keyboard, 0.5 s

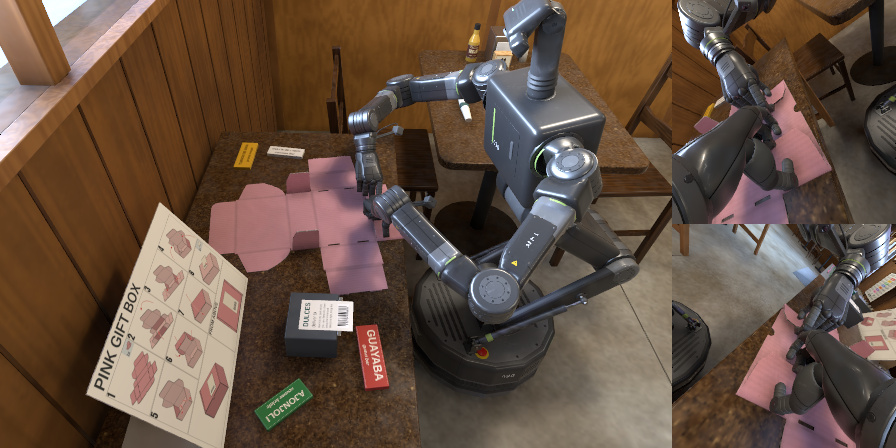R 109 894 1041, 1 100 -8, 14 -8 -99, 25, tips 16 19 106, 17 75 108, 6 43 74, -10 40 66, -21 39 60. L 127 892 917, -1 100 8, 14 9 -99, 26, tips 16 -19 106, 17 -76 108, 6 -44 75, -10 -40 66, -22 -39 59. Base. Camera 899, 0 70 72, 100 0 0

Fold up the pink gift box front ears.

R> a1 r34 w5 z2 L> r31 s5 thumb 0 1 0 middle 0 1 -1
